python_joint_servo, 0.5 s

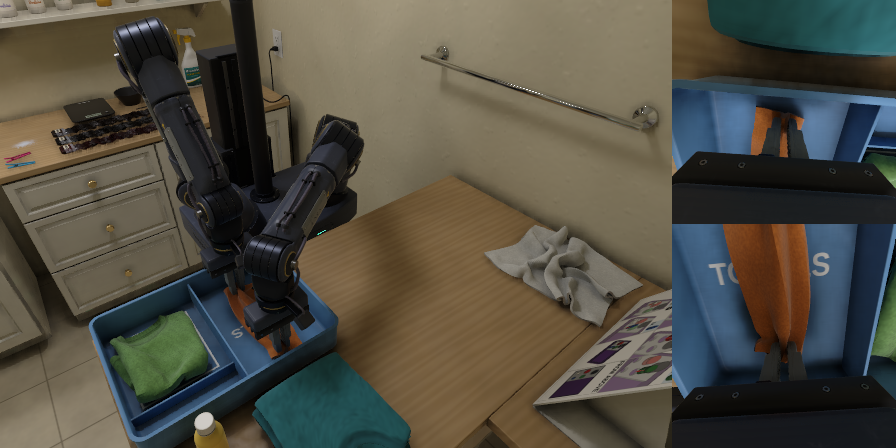R joints -53 12 -62 137 -16 35 5, 283 -248 32, 0 0 -100, 0 -100 0, 9. L joints -41 81 20 38 -34 80 58, 475 -248 32, 0 0 -100, 0 -100 0, 8. Torso joints 450. Base. Camera 966 -481 733, -64 48 -61, 60 80 0
right.servo_j([-0.928, 0.208, -1.086, 2.394, -0.285, 0.616, 0.089])
right.gripper.move(0.009)
left.servo_j([-0.716, 1.405, 0.348, 0.669, -0.590, 1.401, 1.014])
left.gripper.move(0.008)
torso.move(0.450)
base.move(0.000, 0.000, 0.000)

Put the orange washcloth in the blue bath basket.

right.servo_j([-0.916, 0.255, -1.038, 2.408, -0.236, 0.579, 0.096])
right.gripper.move(0.005)
left.servo_j([-0.689, 1.371, 0.342, 0.753, -0.592, 1.356, 1.023])
left.gripper.move(0.005)
